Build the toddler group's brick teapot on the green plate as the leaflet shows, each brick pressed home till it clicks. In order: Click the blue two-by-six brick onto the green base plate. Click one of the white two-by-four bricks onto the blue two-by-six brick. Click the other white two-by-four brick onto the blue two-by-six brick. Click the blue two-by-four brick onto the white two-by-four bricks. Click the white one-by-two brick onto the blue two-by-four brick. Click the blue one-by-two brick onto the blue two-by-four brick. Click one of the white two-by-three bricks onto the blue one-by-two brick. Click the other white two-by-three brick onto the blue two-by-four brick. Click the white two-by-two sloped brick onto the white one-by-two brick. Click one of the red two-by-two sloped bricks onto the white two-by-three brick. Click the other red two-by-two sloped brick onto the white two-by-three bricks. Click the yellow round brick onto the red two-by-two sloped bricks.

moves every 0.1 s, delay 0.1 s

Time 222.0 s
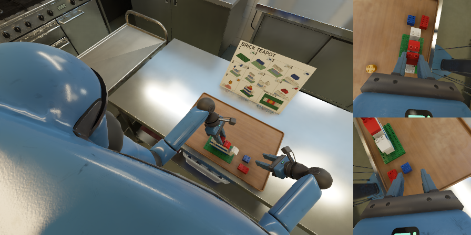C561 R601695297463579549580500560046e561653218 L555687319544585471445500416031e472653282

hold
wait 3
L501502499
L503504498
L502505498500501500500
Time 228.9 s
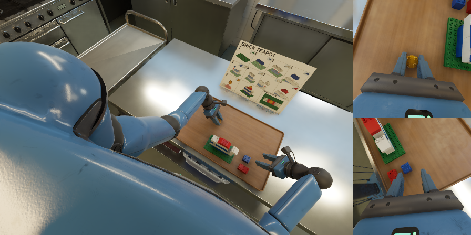C561 R601695297463579549580500560046e561653218 L563710357553578467447500415030e489639313

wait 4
L500493500
L500484498
L499474492
L498466483
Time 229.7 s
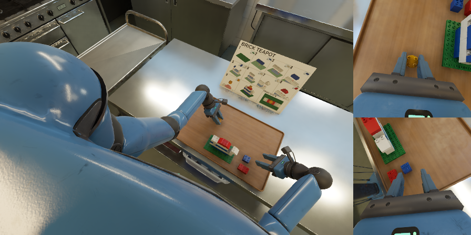C561 R601695297463579549580500560046e560653218 L563705356553578467447500415030e488641310

L498463472500501500500
L498465462
L498470456499501500500
L498474453
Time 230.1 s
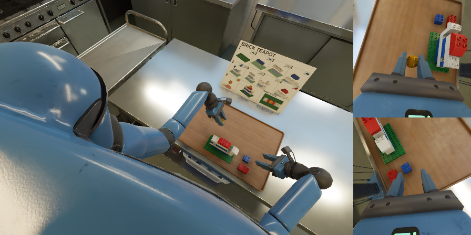C561 R601695297463579549580500560046e561653218 L562690343553578467447501415030e482648297

L498478453499502500500
L498481454
L498486459
L498493467
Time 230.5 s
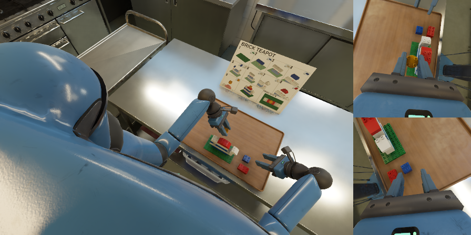C561 R601695297463579549580500560046e561653218 L561681324552578466445501416030e475652286

L499501479
L500506490
L500505497
hold
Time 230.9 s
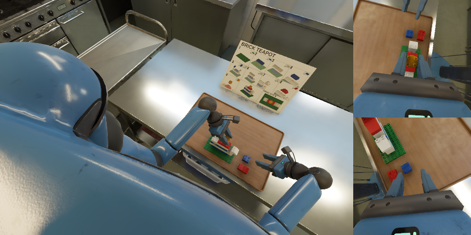C561 R601695297463579549580500560046e561653218 L561681316552578466445500416030e473653283

hold
hold
hold
hold
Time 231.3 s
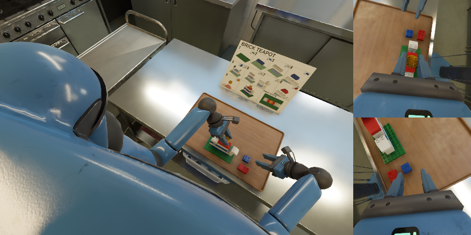C561 R601695297463579549580500560046e561653218 L561682316552578466445500416030e473653282

hold
L500502500
L499505500
L499505499500499500500
L500504499
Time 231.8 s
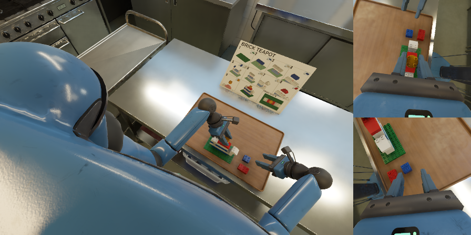C561 R601695297463579549580500560046e560653218 L560683316552578466445500416030e472653282

hold
hold
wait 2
L500501500
hold
